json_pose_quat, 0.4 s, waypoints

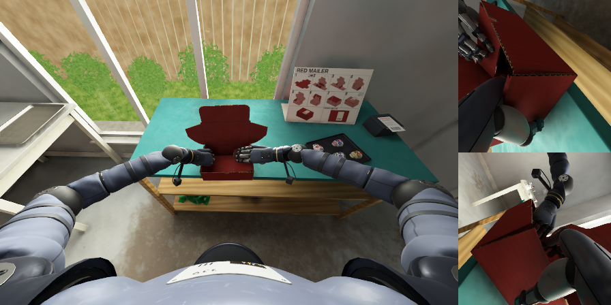R 524 -83 865, 46 43 -78, -21 90 38, 82, tips 15 0 126, 21 95 127, 4 99 125, -13 96 122, -28 96 106. L 545 114 818, 54 5 -84, 2 100 8, 3, tips 15 -38 122, 17 -56 123, 5 -56 123, -13 -55 121, -28 -58 110. Base. Head 0 53. Camera 122 -1 1449, 61 0 -79, 0 -100 0
{"right": {"position": [0.524, -0.083, 0.865], "rotation": [0.254, -0.052, 0.942, 0.215], "gripper": 0.082, "thumb": [0.015, 0.000, 0.126], "index": [0.021, 0.095, 0.127], "middle": [0.004, 0.099, 0.125], "ring": [-0.013, 0.096, 0.122], "little": [-0.028, 0.096, 0.106]}, "left": {"position": [0.545, 0.114, 0.818], "rotation": [0.279, 0.023, 0.959, 0.034], "gripper": 0.003, "thumb": [0.015, -0.038, 0.122], "index": [0.017, -0.056, 0.123], "middle": [0.005, -0.056, 0.123], "ring": [-0.013, -0.055, 0.121], "little": [-0.028, -0.058, 0.110]}, "base": [0.000, 0.000, 0.000], "head": [0.000, 0.921]}

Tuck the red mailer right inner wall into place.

{"right": {"position": [0.523, -0.085, 0.856], "rotation": [0.207, -0.030, 0.965, 0.160], "gripper": 0.080, "index": [0.021, 0.098, 0.126]}, "left": {"position": [0.545, 0.116, 0.808], "rotation": [0.277, 0.025, 0.960, 0.031], "gripper": 0.000, "thumb": [0.021, -0.073, 0.103], "index": [0.020, -0.038, 0.115], "middle": [0.005, -0.049, 0.120], "ring": [-0.012, -0.051, 0.119]}}
